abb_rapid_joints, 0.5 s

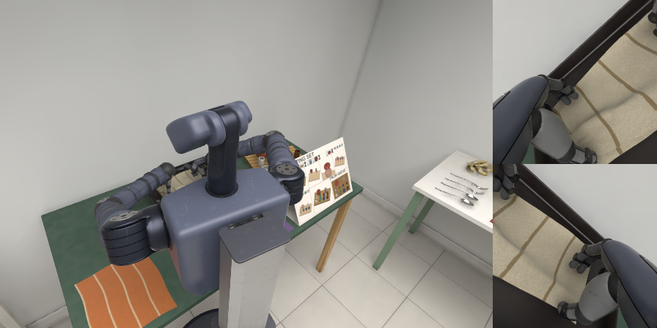R joints 81 32 -115 75 -130 30 -120, 665 -167 822, 4 1 -100, 97 24 4, 52, tips 15 13 124, 24 80 126, 7 80 126, -10 40 66, -22 39 59. L joints 59 10 -77 67 24 -66 68, 653 15 820, 2 1 -100, -100 -6 -2, 80, tips 15 4 124, 24 -91 126, 6 -90 125, -10 -40 66, -21 -39 59. Torso joints 722. Base. Camera -408 223 1760, 68 -43 -59, -49 -87 7
T_ROB_R: MoveAbsJ [80.9,31.7,-114.6,74.7,-129.7,30.4,-119.6], vmax, fine, tool0;
T_ROB_R: g_MoveTo 52.1;
T_ROB_R: Set_thumb [15.1,13.3,124.4];
T_ROB_R: Set_index [24.1,80.5,125.6];
T_ROB_R: Set_middle [6.6,80.2,125.6];
T_ROB_R: Set_ring [-9.7,40.4,66.2];
T_ROB_R: Set_little [-21.6,39.5,59.2];
T_ROB_L: MoveAbsJ [58.8,9.9,-77.1,66.7,23.9,-66.4,67.8], vmax, fine, tool0;
T_ROB_L: g_MoveTo 79.6;
T_ROB_L: Set_thumb [14.9,3.9,124.1];
T_ROB_L: Set_index [23.6,-91.3,125.7];
T_ROB_L: Set_middle [5.9,-90.1,125.4];
T_ROB_L: Set_ring [-9.8,-40.4,66.0];
T_ROB_L: Set_little [-21.2,-39.2,59.1];
Set_torso [721.7];
Set_base [0.0,0.0,0.0];

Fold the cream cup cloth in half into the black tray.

T_ROB_R: MoveAbsJ [80.7,31.7,-114.6,74.5,-129.9,30.2,-119.5], vmax, fine, tool0;
T_ROB_R: g_MoveTo 53.8;
T_ROB_R: Set_thumb [15.2,11.9,124.4];
T_ROB_R: Set_index [24.0,80.6,124.8];
T_ROB_R: Set_middle [6.6,80.4,125.2];
T_ROB_R: Set_ring [-9.7,40.4,66.3];
T_ROB_R: Set_little [-21.4,39.6,58.5];
T_ROB_L: MoveAbsJ [58.8,9.7,-77.1,65.8,23.7,-65.7,67.7], vmax, fine, tool0;
T_ROB_L: g_MoveTo 75.9;
T_ROB_L: Set_thumb [15.3,1.9,124.1];
T_ROB_L: Set_index [23.8,-91.9,125.7];
T_ROB_L: Set_middle [5.9,-91.6,125.7];
T_ROB_L: Set_ring [-9.7,-40.4,65.7];
T_ROB_L: Set_little [-21.4,-39.3,58.9];
Set_base [0.1,0.0,0.0];
